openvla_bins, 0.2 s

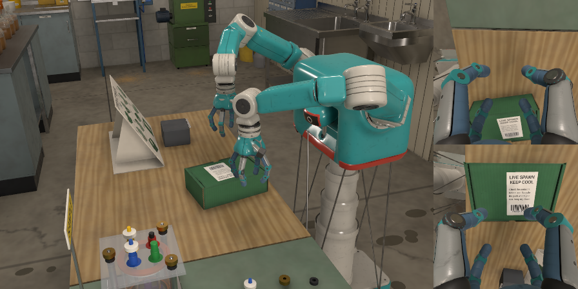R 34 -52 1427, 4 92 40, -94 -9 32, 70, tips 0 -42 123, 42 0 123, 0 41 123, -41 0 123. L 93 89 1209, 4 93 38, -48 35 -80, 63, tips 0 38 123, 38 0 123, 0 -38 123, -39 0 124. Base. Camera 777, -3 -90 -43

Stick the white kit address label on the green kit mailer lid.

132 112 127 128 128 128 143 128 128 128 128 128 128 128 128 128 128 128 128 128 128 128 128 128 128 127 128 128 128 128 128 128 128 128 128 128 128 128 128 128 128
